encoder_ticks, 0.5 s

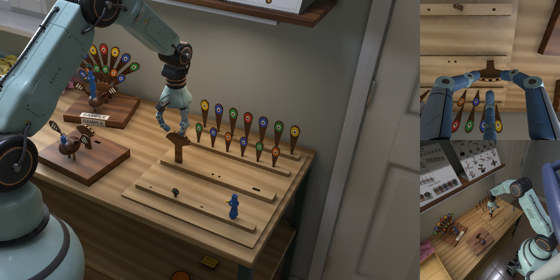R joints 8 39 90 1 46 -68, 553 -76 168, 2 0 -100, 50 86 1, 43, tips 0 -29 146, 26 14 146, -26 15 147. Torso joints 314. Base. Camera -460 -699 919, 74 37 -56, 47 -88 3
2136,2490,3068,2057,2569,1274,43,0,-29,146,26,14,146,-26,15,147,314,0,0,2048

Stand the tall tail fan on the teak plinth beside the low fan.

2135,2501,3065,2055,2560,1276,34,0,-25,146,22,12,146,-22,13,147,314,0,0,2048
